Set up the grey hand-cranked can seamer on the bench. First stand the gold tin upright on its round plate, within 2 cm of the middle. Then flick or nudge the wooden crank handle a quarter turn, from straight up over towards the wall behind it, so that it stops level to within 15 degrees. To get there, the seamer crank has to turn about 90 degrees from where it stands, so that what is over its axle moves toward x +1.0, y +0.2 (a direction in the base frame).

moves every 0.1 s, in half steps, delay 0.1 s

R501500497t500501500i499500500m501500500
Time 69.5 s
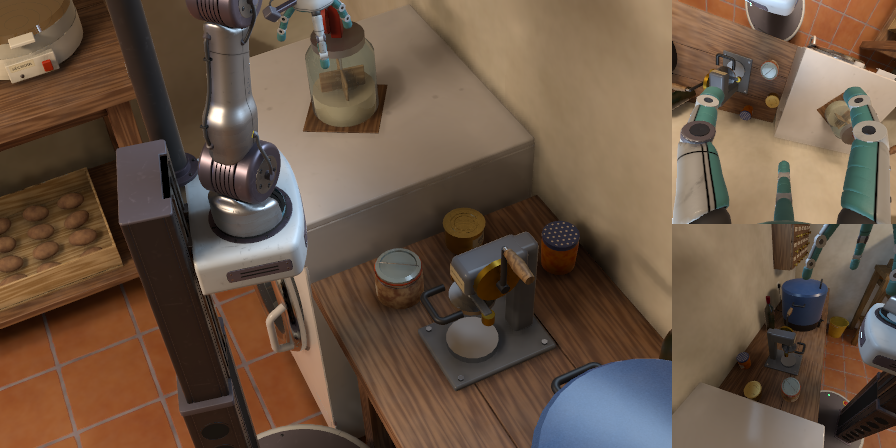C546 R466744597500600499481501598119t500431623i559534623m441534623e439685546

R509516500504510498500t500504501i495497502m505497502
R521544505511524494500t500512504i484491505m516491505
R536576507518542492500t500505501i494496502m506496502
R547602511525556491500t500512502i485491503m515491503
R555616513529564491500t500499499i501501499m499501499
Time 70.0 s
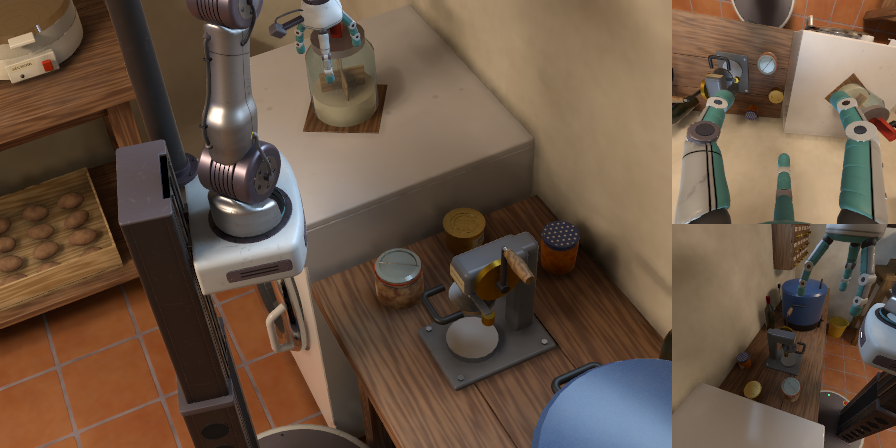C546 R472759600506599510508490599101t500441626i548528627m452528627e440686546

R559622516532564492500t500507501i491495501m509495501
R559622516535564492500t500491497i512507496m488507496
R558622514536562494500
R558622514538560495500
R560622513539560497500
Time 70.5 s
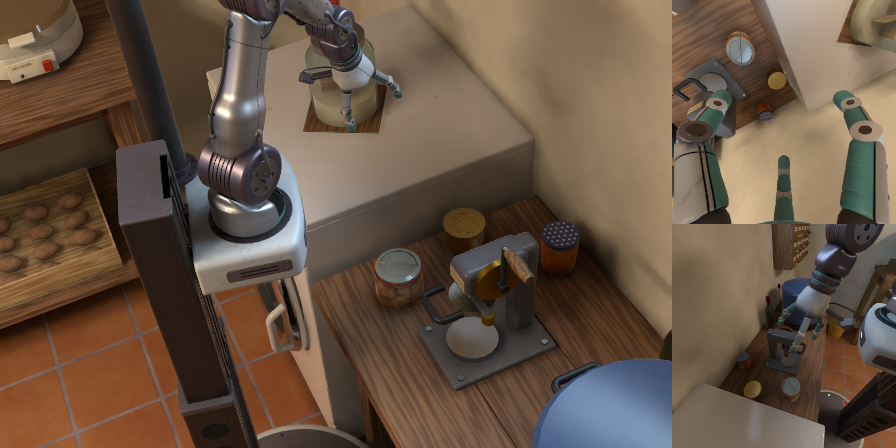C546 R487791605523592530557462573114t500436623i555532624m445532624e453692560

R558622514540558498500i502501499m498501499
R558624514541556500500
R558624514544554501500
R558624514547550502500
R556624515548548503500
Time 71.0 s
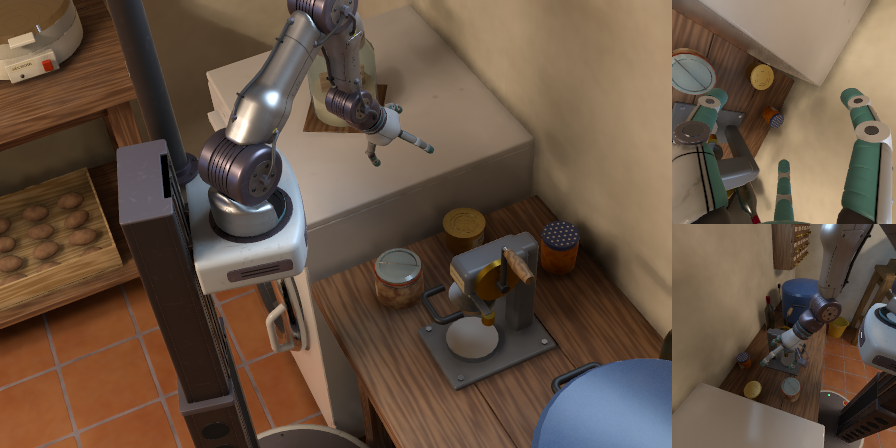C546 R502823610542578546581445520118t500434623i557533623m443533623e476720581

R556626515549546505500
R554626516550544504500
R553624517551540506500
R545608516547532506500
R535584513537524505500
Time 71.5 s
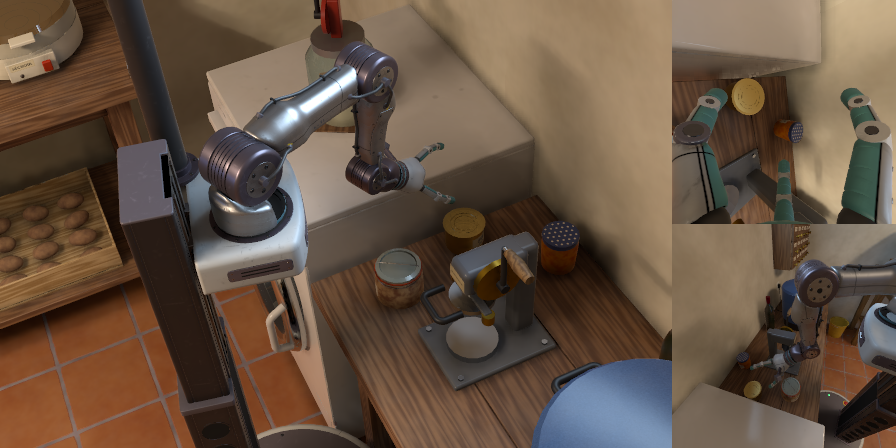C546 R515854615558558557581453466118t500434623i557533623m443533623e485763586

R520552507524514503500
R510522501
hold
R500500496
hold
R501504497
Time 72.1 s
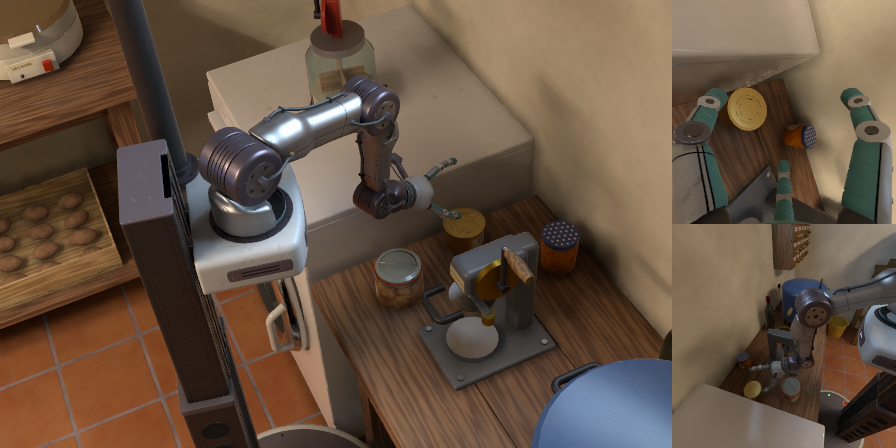C546 R518861617561553559579458456118t500434623i557533623m443533623e485773585

R501514497e500516500
R501530497e500530500
R501542497e500544500
R501552497e499554498
R500552496e499554498
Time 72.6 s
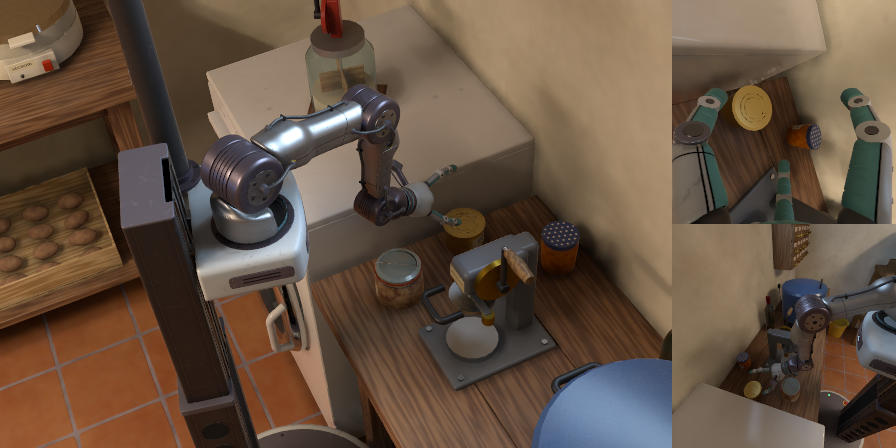C546 R518870617561553559579457456118t500434623i557533623m443533623e485782584

R500544496e500546500
R500542496e500544500
R501540497e500542500
R501540497e500542500
R501540497e500542500
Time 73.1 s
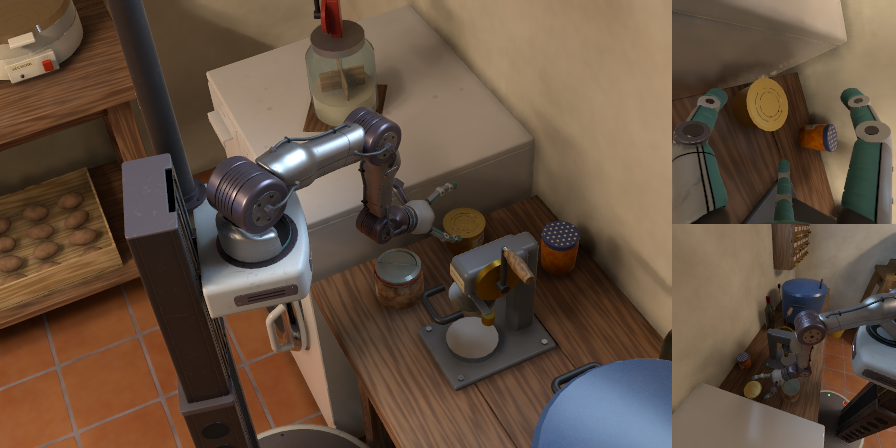C546 R518880617561553559579457456118t500434623i557533623m443533623e485793584

R500540496e500542500
R500534496e501536502
R500522496e501524502
R501508497e501510502
hold
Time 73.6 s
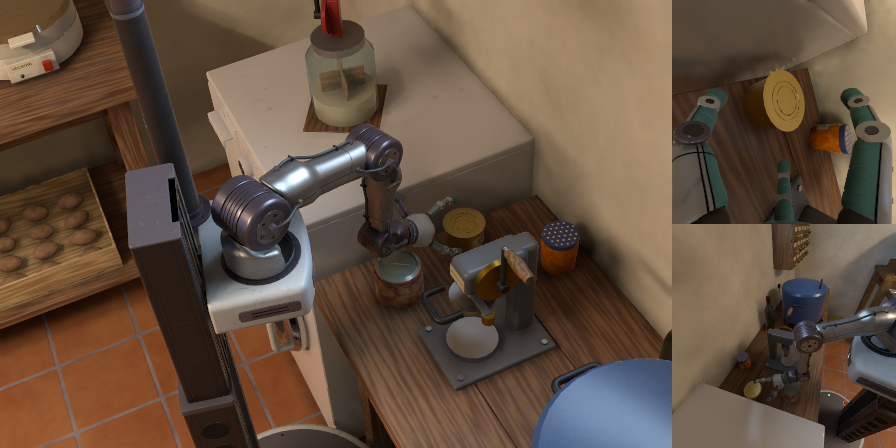C546 R518889616561553559579457456118t500434623i557533623m443533623e485801585

hold
hold
hold
R513506507499500503500t500499500
R526514518496502505500t500498500i501501500m499501500
R540524526496502505500
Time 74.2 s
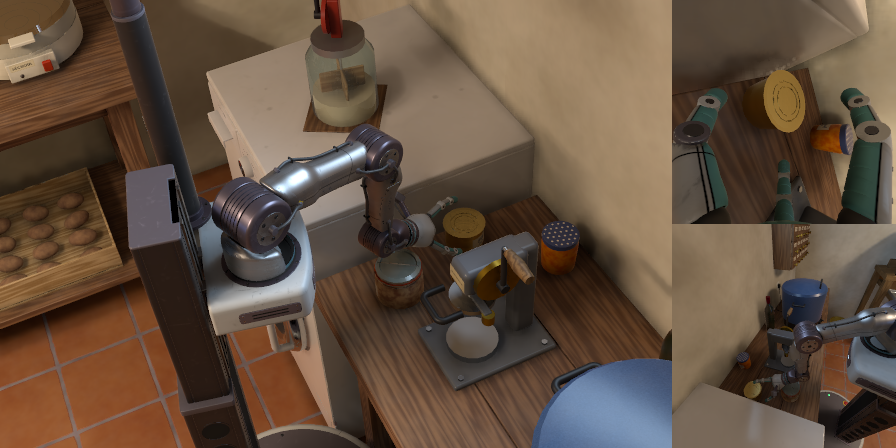C546 R521891619560555558580458456119t500433623i557533623m443533623e485801584

R544534530496502505500
R541538530
R536536524
R530532518
R525528516
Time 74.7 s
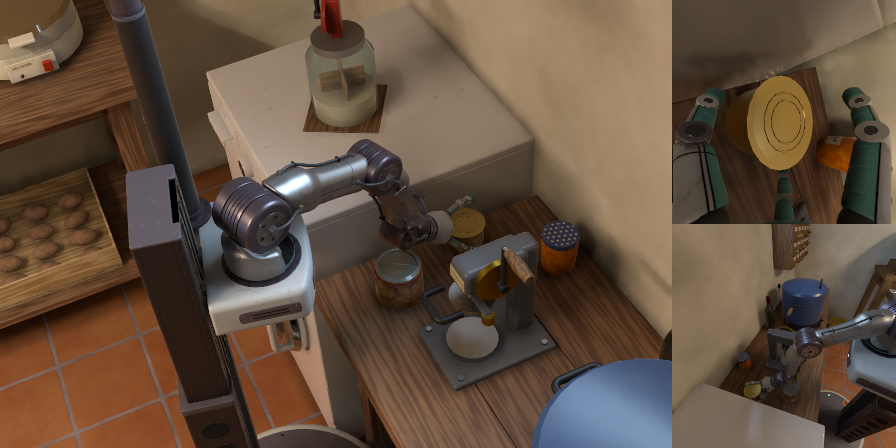C546 R530899626560557556580459456119t500432623i558534623m442534623e483812581

R518522513500500500500
R513516507
hold
R502500499
hold
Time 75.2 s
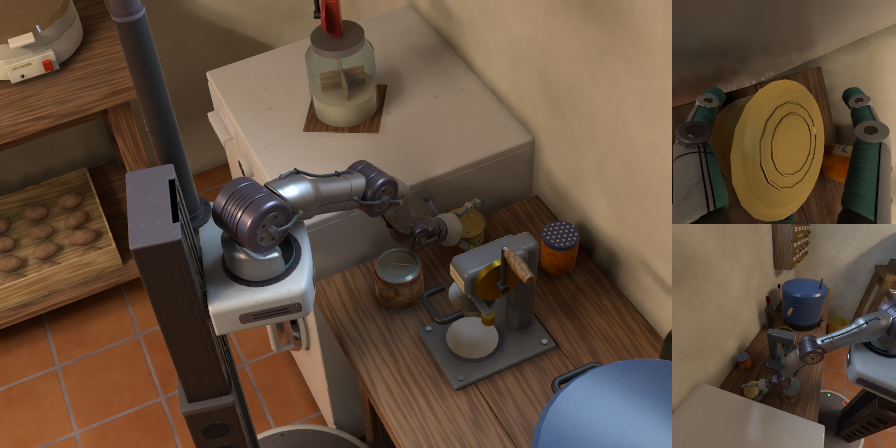C546 R534904628560557556580459456119t500432623i558534623m442534623e481819579

R501498497
Rt500503500i497498500m503498500
Rt500507502i492496503m508496503
Rt500503500i498499500m502499500
Rt500508502i491495503m509495503
Rt500502499i499500498m501500498
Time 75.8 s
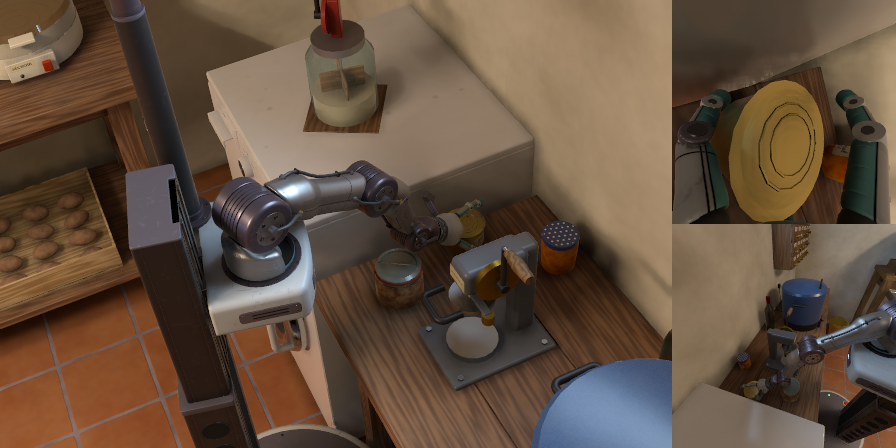C546 R534904628560557556580459456110t500438624i553531625m447531625e481819579

R498496496t500506502i492495502m508495502
Rt500519502i476486501m524486501
Rt500532499i460477494m540477494
Rt500524499i472484496m530483497
Rt500531497i477487493m539478492
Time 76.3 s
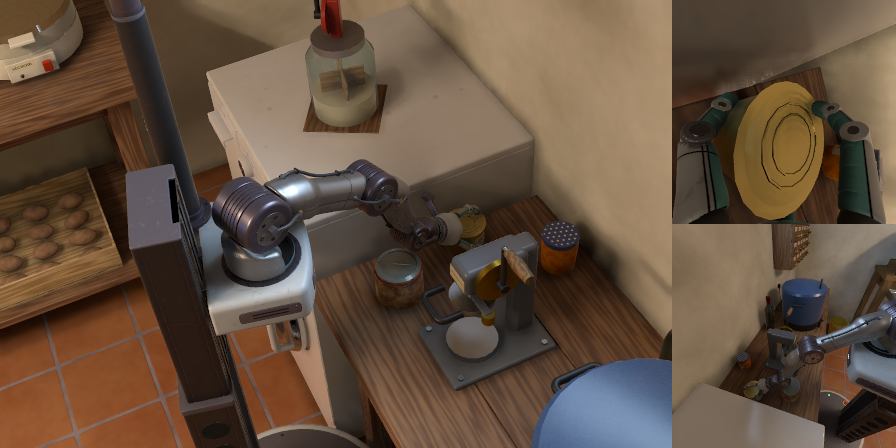C546 R534903628560557556580459456083t500444625i530518625m454527626e481818580

Rt500539494i472484489m548472484
Rt500541494i470483488m549471483
Rm549470483
Rt500539494i472484489m550470482
Rm548470483
Rm548470484
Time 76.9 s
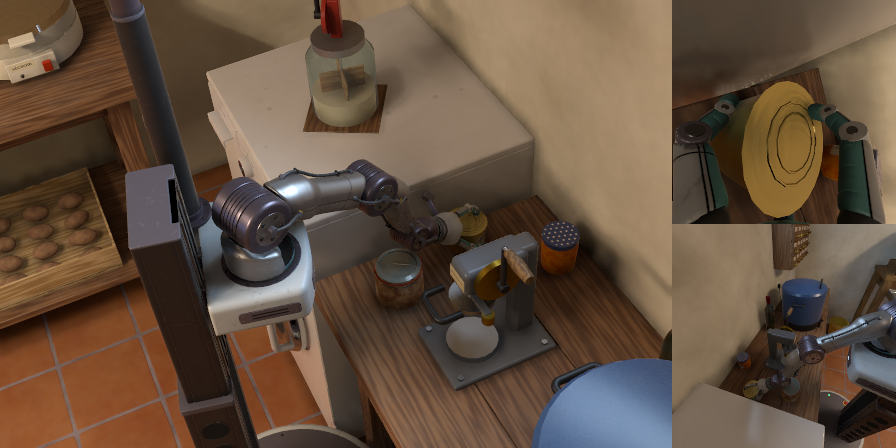C546 R534903629560556556580458456081t500445624i529517625m454527626e481818579

R502496495t500539495m548469483
R503482494m548468483
R498464485499502503500i474485490m548468482
R489446467497504504500t500540495i480489493m548468483
R476432449497504504500i488494497m547467483
R466422434497504504500i490495497m547466482
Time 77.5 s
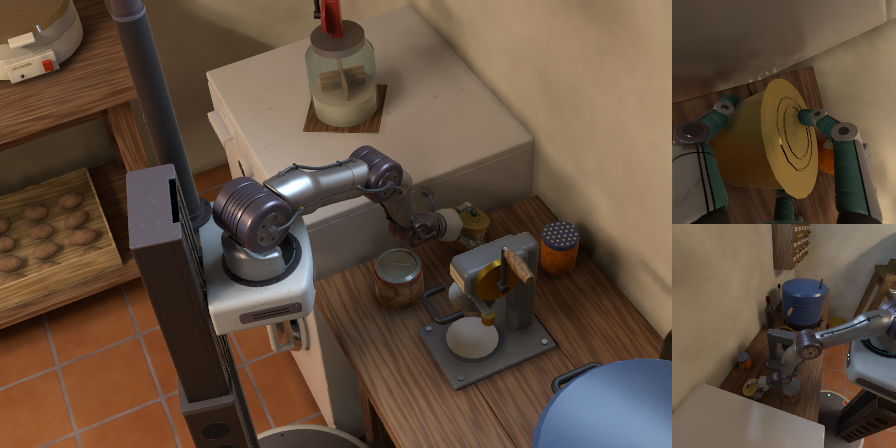C546 R532895624560558555580459455074t500445624i519511623m454527626e486803582

R461420425497506504500t499539495i489494497m545466484
R459424422497506504500t499539495i488494496m545465484
R455430422497506504500t499540495i489494496m545464483
R451436420497506504500t499540494i489495496m545463482
R446448415496508505500t499540495i490495497m544463483
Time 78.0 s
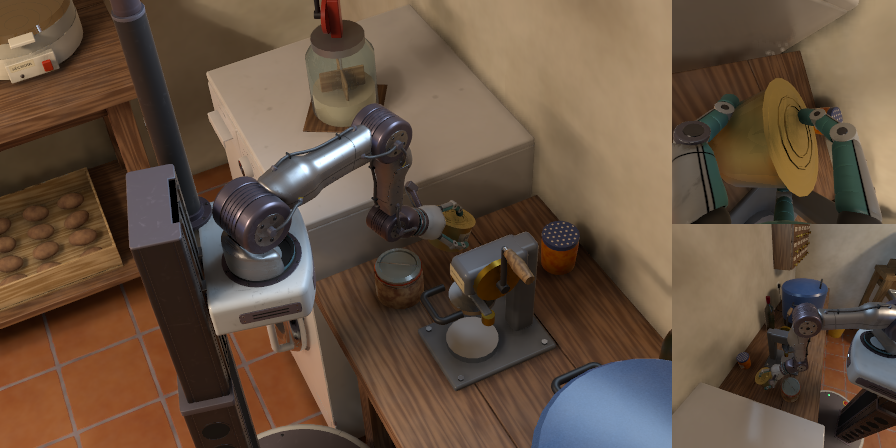C546 R521876606561562550579461452074t500445624i520511624m454527626e490782581

R441462414496508505500t499539495i491496497m543463483
R437474411495508507500t499539495i492496497m543463483
R435482410492510511500t499539495i492497498m543462483
R441496409488512516500t499540495i493497498m543462483
R450512409486514519500t499540495i494498499m543461483
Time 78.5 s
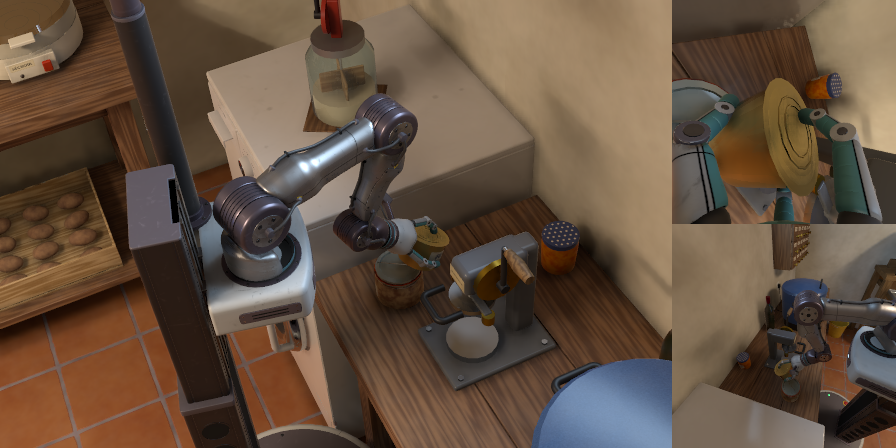C546 R503869582558571540578465448074t500445624i520511624m454527625e493779576

R463526416487516521500t499539494i495498498m542461483
R475536425488518520500t499539495i495499499m541461484
R486548433493520516500t499539495i496499499m541460483
R494564435496522509500t499539495i497500499m541460483
R495570437501520497500t499539495i497500499m541460483
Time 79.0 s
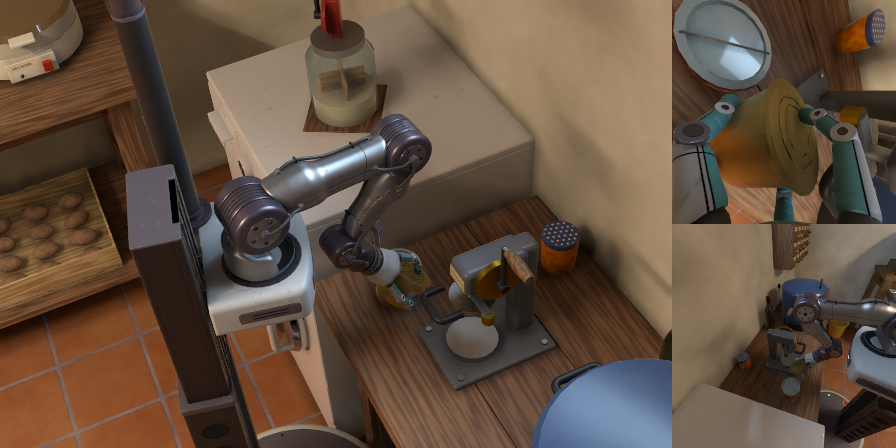C546 R496878565552581526574471440074t500446624i520512625m454527625e500790566

R489568442508518482500t499539495i497500499m541460483
R485552449511516471500t499539495i496500500m541460484
R489534451510516469500t499539495i496500500m541460484
R505518456509518470500t499539495i496500500m541460484
R526510460509518470500t499539495i496500499m541460484
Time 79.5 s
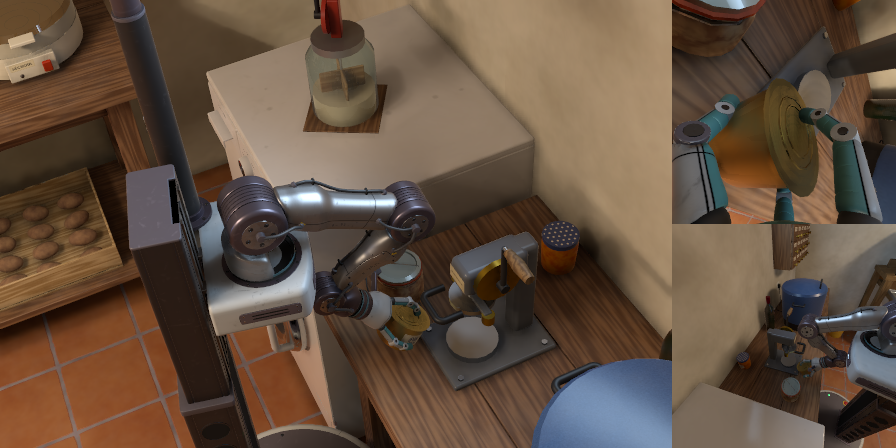C546 R495892553570568521557463427075t500446624i521512625m454527625e497819552

R539506467508516473500t499539495i496500499m541460484
R540502478505512479500t499539495i496500499m541460484
R529500486502506487500t499539495i496500499m541460484
Rt499539495i496500499m541460484
Rt499539495i496501499m541459484
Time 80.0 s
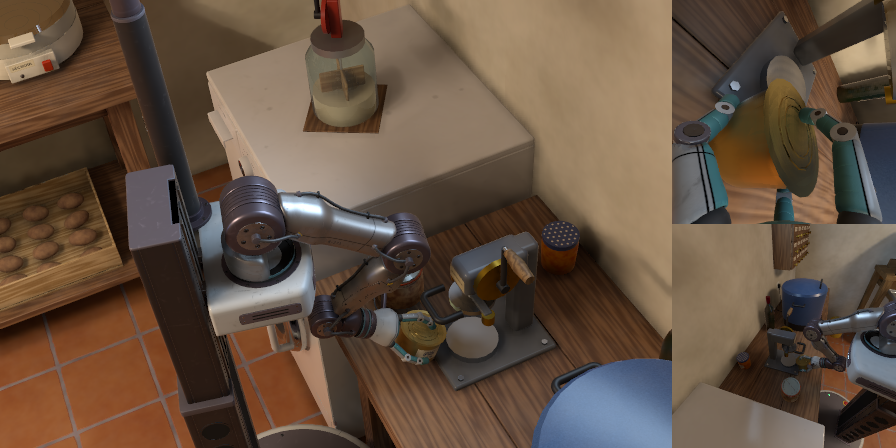C546 R503893547584552515541457420075t500446624i521512625m454527625e496823546

Rt499539495i496501499m541459483
Rt499539495i496501499m541459483
Rt499539495i496501499m541459483
R501496497t499539495i496501500m541459484
R505490502t499539495i496501500m541459484
R512484505501498497500t499539495i496501500m541459484
R526484506502498492500t499539495i495501499m541459483
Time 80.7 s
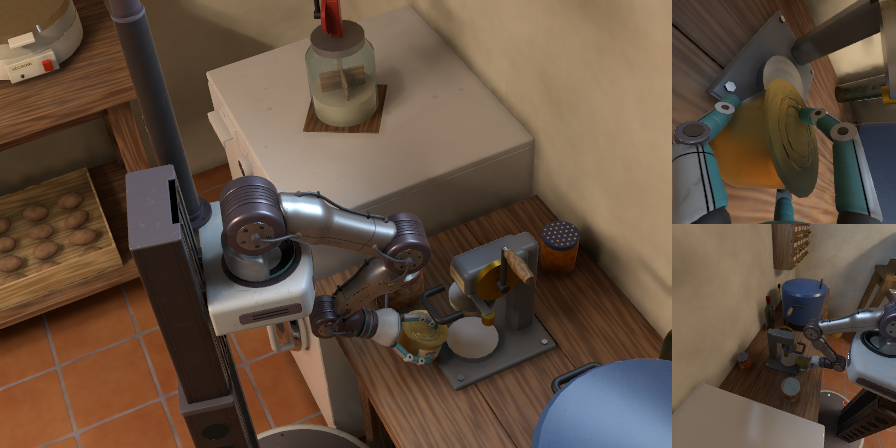C546 R504892547584552516542457420075t500446624i521512625m454527625e497821546

R539486508505500484500t499539495i495501499m541459484
R549492510505500479500t499539495i495501499m541459484
R550500509504500477500t499538495i496502499m540459483
R550504509505500479500t499538495i495502499m541459483
R545506507504500482500t499538495i495502499m540459483
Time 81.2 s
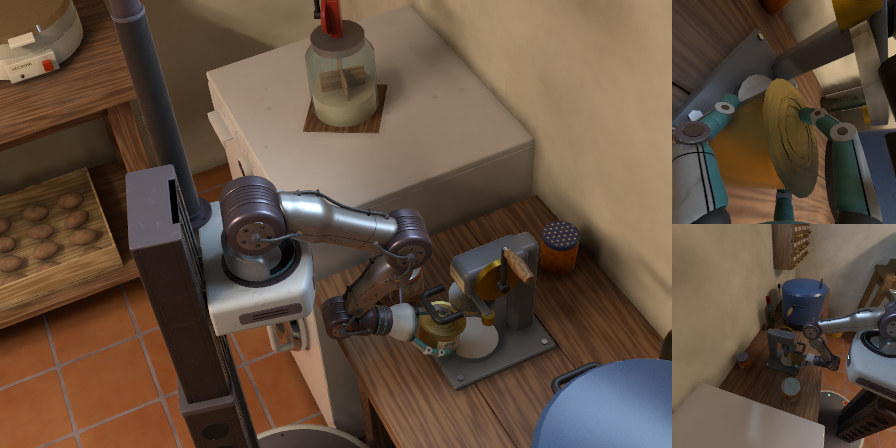C546 R516890550591538517535453419075t500446624i521512625m454527625e496822546

R541506507502500487500t499539495i495502499m540459484
R537506505502500492500t499539495i496502500m540459484
R534506504t499539495i496502500m541459484
R530508504501500497500t499538495i495502500m541459484
R523506504t499538495i495502499m540459484
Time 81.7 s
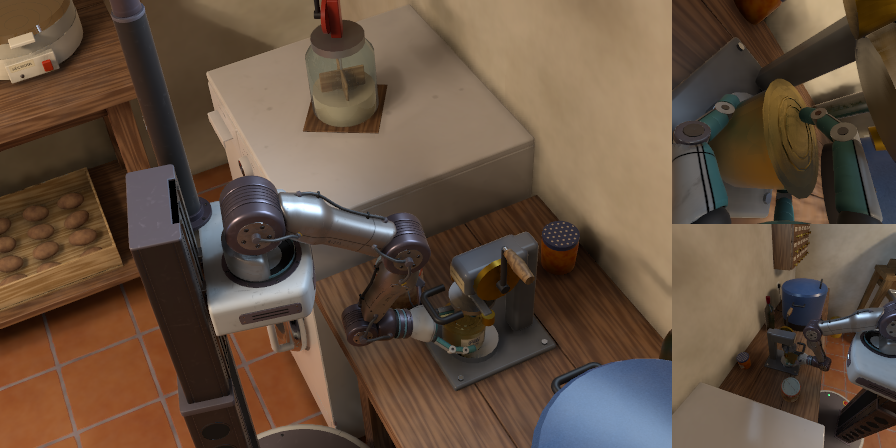C546 R527892552594529518530452418075t500446624i521512625m454527625e496823546

R514504501t499538495i495502499m540459484
R508500498t499539495i495502499m541459484
Rt499539495i495502499m541459483
R499498498t499538495i495502499m540459484
Rt499538495i495503499m540459484
